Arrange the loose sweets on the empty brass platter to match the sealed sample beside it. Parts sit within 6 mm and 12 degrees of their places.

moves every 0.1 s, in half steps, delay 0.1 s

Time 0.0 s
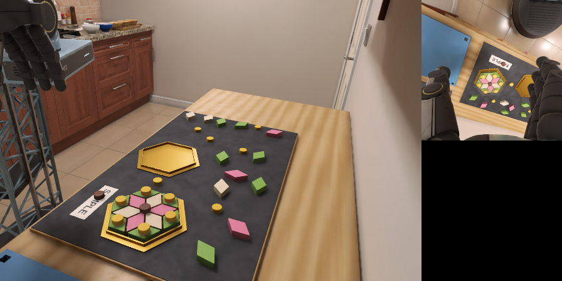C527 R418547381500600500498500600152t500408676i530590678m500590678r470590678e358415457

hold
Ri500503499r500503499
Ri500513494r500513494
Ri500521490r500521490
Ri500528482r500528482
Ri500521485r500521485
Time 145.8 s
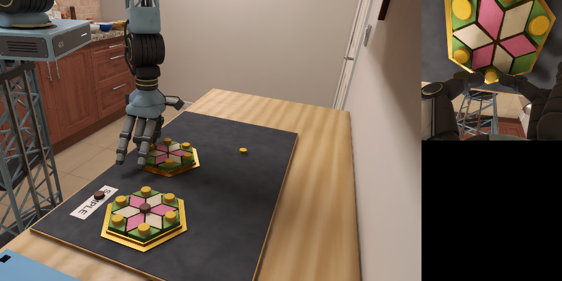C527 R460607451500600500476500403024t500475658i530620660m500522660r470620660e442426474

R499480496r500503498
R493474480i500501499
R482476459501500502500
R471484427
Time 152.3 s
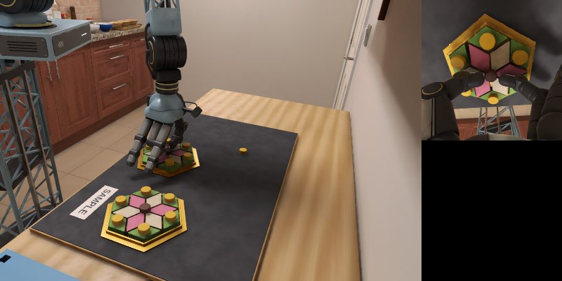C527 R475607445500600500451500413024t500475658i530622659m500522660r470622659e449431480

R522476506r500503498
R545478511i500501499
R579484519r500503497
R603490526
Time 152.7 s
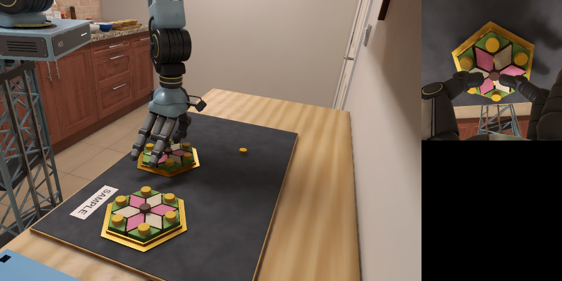C527 R479603446501600500451501413024t500475658i530624658m500522660r470623658e449429485

R616494529498500501500
R617498531i500502498
R617502531
R616506529
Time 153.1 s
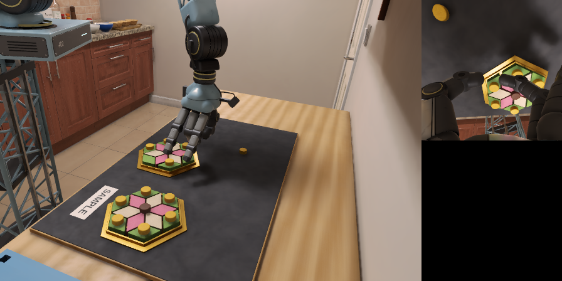C527 R501601452499600500451500413024t500475658i530623658m500522660r470625656e457436498

R609510527
R599514527
R576520519
R551522512
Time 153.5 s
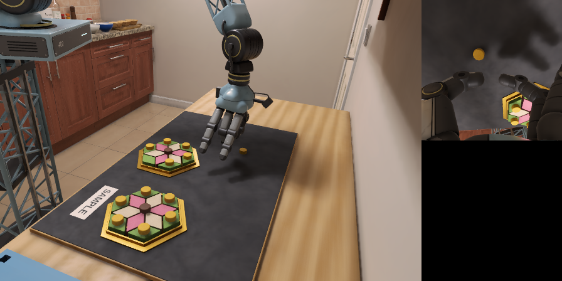C527 R524603458499600500451499413024t500475658i530623659m500522660r470625656e465447506

R525516504
hold
hold
hold
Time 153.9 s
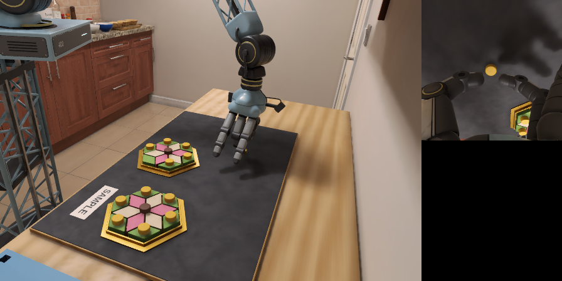C527 R531606460499600500451499413024t500475658i530623659m500522660r470625656e468453507

R498514501
R498528501
R497530500
R499522498t500502500i500502498m500498500
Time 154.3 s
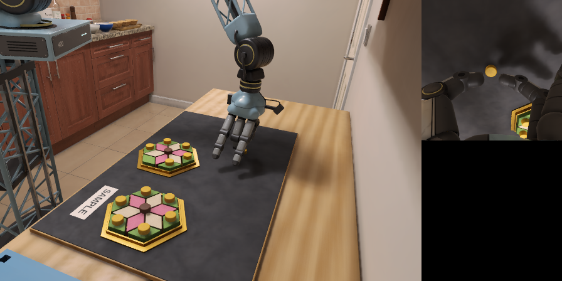C527 R531609460500600500451500413024t500475658i530623659m500522660r470625656e469454507

R500510500t500505500m500495500
R501506502t500505500
Rt500505500m500495500
Rt500504500m500495500
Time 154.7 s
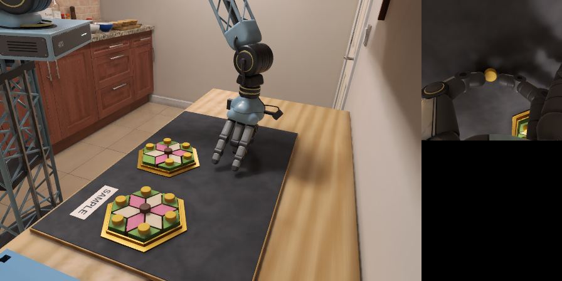C527 R531612460500600500451500413018t500478658i530622659m500519660r470625656e470456506

Rt500499500m500499500
Rt500500498i500501499m500497498r500496503
Ri500498501r500493506
Rt500502498i500497502m500496498r500493506
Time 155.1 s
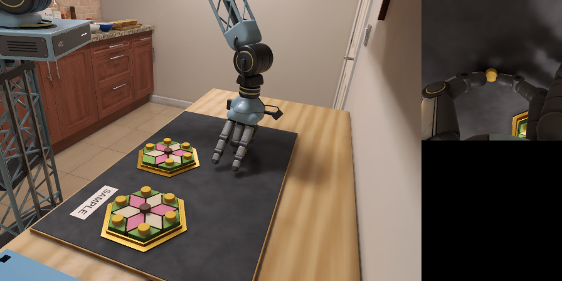C527 R531612460500600500451500413015t500479658i530622660m500517660r470624657e470456506

Rt500503499i500497502r500494505
R500494500m500497499r500493505
R497486500i500503498r500493505
R493472498i500504497
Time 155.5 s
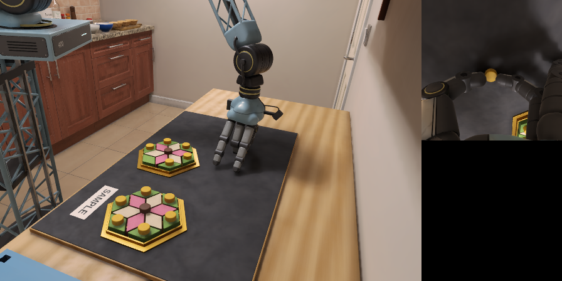C527 R531612460500600500451500413015t500479658i530613667m500517660r470616664e470456506

R488462497
R477456492
R461458487
R429466475
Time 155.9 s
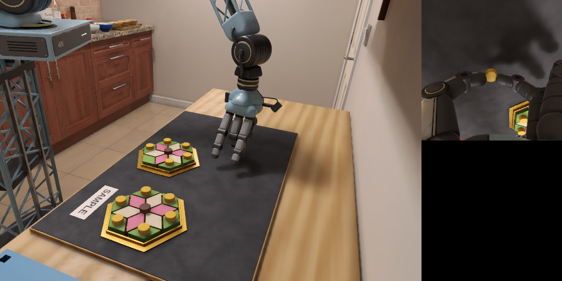C527 R528605459500600500451500413015t500479658i530615666m500517660r470611667e467450506

R401478463
R385484458
R382486458
R382490460501500502500
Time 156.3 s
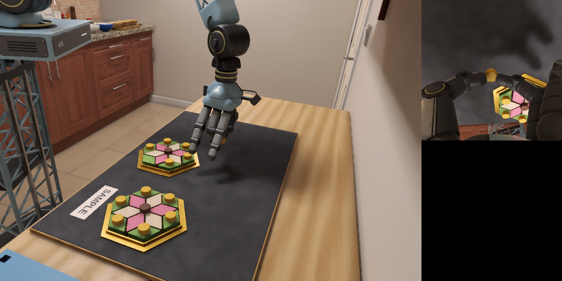C527 R510600452501600500451500413015t500479658i530615666m500517660r470611667e459438501

R382494460
R383498459
R386500460
R391504463
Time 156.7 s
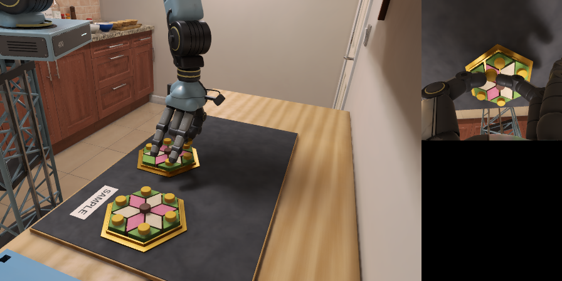C527 R486598444501600500451500413015t500479658i530615666m500517660r470611667e450429489

R401510466
R424518474
R447522482
R474516492
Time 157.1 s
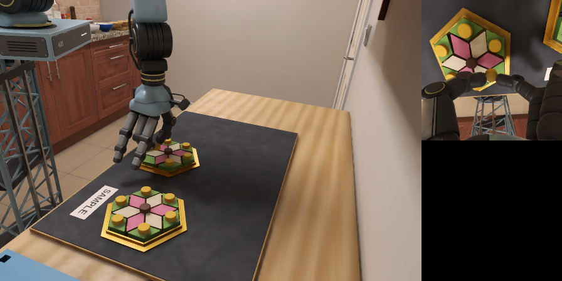C527 R466600437501600500451500413015t500479658i530615666m500517660r470611667e442425476

hold
hold
hold
R500512500
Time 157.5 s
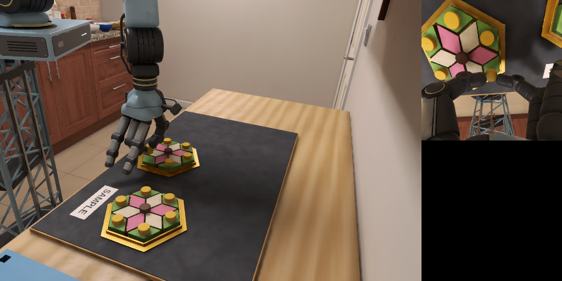C527 R462602436500600500451500413015t500479658i530615666m500517660r470611667e442425473

R500524500
R500524500
R500514500t500502500i500501499
R498508501t500501500m500499500
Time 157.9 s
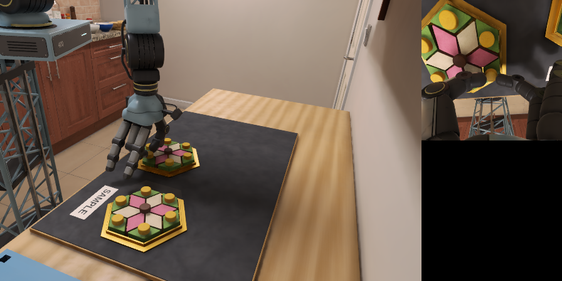C527 R462606436500600500451500413015t500479658i530615666m500517660r470611667e443428470

R500506500t500499500i500501500m500501500
hold
Rt500498500m500502500
Rt500497500i500503498m500503500r500502498
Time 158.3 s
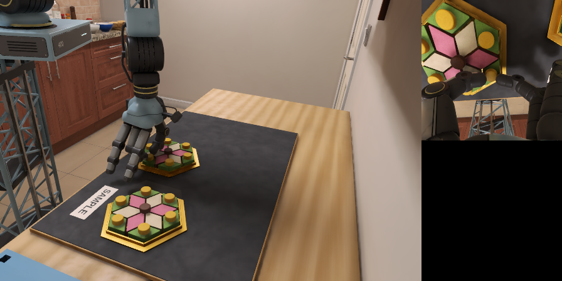C527 R462607436500600500451500413016t500478658i530614666m500517660r470611667e444429469

Rt500497500i500506495m500505500r500508495
Ri500507494r500510492
Ri500507494r500509493
R500498500r500505496
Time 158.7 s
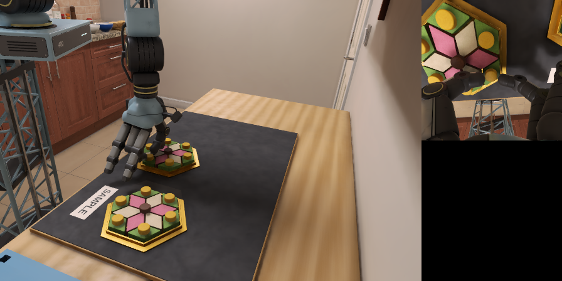C527 R462607436500600500451500413023t500476658i530619662m500522660r470619662e444429469

R500488500i500503497r500503497
R500472500t500499500r500505496
R499446498t500496500i500501499m500504500r500503497
R495424494t500492500m500508500r500503497
